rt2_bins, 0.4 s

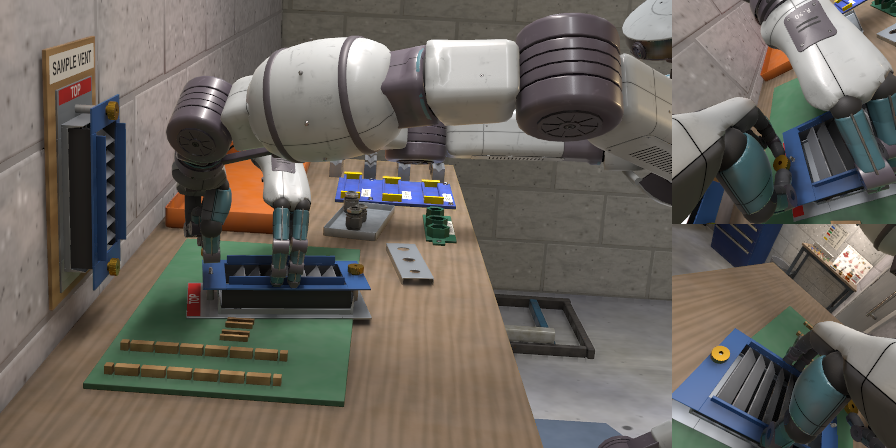R 781 205 70, 3 1 -100, -16 99 1, 97, tips 21 0 153, 30 117 154, 6 118 154. L 891 244 81, 0 -2 -100, -30 95 -2, 9, tips 24 -37 133, 27 -75 135, 9 -56 79. Base. Camera 688 1595 512, 1 -96 -26, -100 -3 5

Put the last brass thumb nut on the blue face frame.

0 128 128 128 128 128 128 79 128 128 128 128 128 128 128 128 128 128 115 115 128 128 128 255 128 128 128 128 128 128 128 128 128 128 128 128
